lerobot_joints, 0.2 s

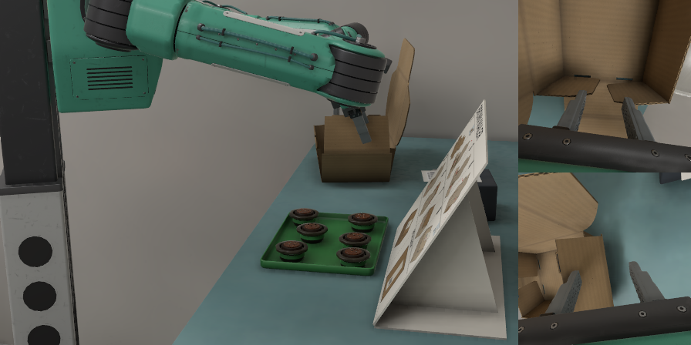R joints 74 21 -89 103 -128 73 -79, 588 34 1021, 40 22 -89, -20 -93 -31, 66. L joints 62 46 -69 87 71 -90 -71, 634 312 971, -1 1 -100, -95 32 1, 49. Torso joints 764. Base. Camera 38 -1740 1475, 17 94 -29, 98 -18 -2
{"right_j1.pos": 74.4, "right_j2.pos": 20.9, "right_j3.pos": -89.3, "right_j4.pos": 103.2, "right_j5.pos": -127.6, "right_j6.pos": 73.3, "right_j7.pos": -78.7, "right_grip.pos": 60, "left_j1.pos": 62.0, "left_j2.pos": 45.6, "left_j3.pos": -69.0, "left_j4.pos": 86.8, "left_j5.pos": 70.9, "left_j6.pos": -89.9, "left_j7.pos": -70.6, "left_grip.pos": 44, "t1.pos": 763.8, "forward.pos": 0.0, "left.pos": 0.0, "turn_left.pos": 0.0}

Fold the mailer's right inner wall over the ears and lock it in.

{"right_j1.pos": 72.2, "right_j2.pos": 19.0, "right_j3.pos": -89.3, "right_j4.pos": 100.0, "right_j5.pos": -130.1, "right_j6.pos": 69.7, "right_j7.pos": -77.9, "right_grip.pos": 95, "left_j1.pos": 61.0, "left_j2.pos": 44.7, "left_j3.pos": -69.8, "left_j4.pos": 84.9, "left_j5.pos": 70.8, "left_j6.pos": -89.7, "left_j7.pos": -70.4, "left_grip.pos": 40, "t1.pos": 762.6, "forward.pos": 0.0, "left.pos": 0.0, "turn_left.pos": 0.0}
